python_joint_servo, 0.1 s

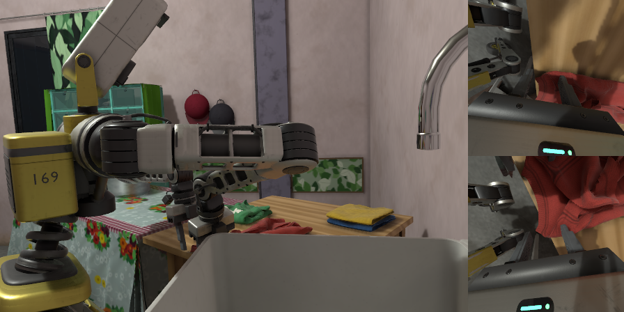R joints 88 30 -115 127 -121 60 15, 315 -42 20, 15 22 -96, 99 0 15, 57. L joints 56 40 -80 126 61 -85 -8, 319 81 21, 5 -17 -98, 100 0 5, 51. Torso joints 307. Base. Camera -169 -877 400, 56 82 -12, 82 -56 -5
right.servo_j([1.537, 0.528, -2.014, 2.224, -2.105, 1.044, 0.259])
right.gripper.move(0.057)
left.servo_j([0.986, 0.697, -1.393, 2.197, 1.062, -1.483, -0.132])
left.gripper.move(0.051)
torso.move(0.307)
base.move(0.000, 0.000, 0.000)

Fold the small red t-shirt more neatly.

right.servo_j([1.530, 0.527, -2.017, 2.219, -2.113, 1.042, 0.260])
left.servo_j([0.983, 0.697, -1.395, 2.195, 1.058, -1.480, -0.133])
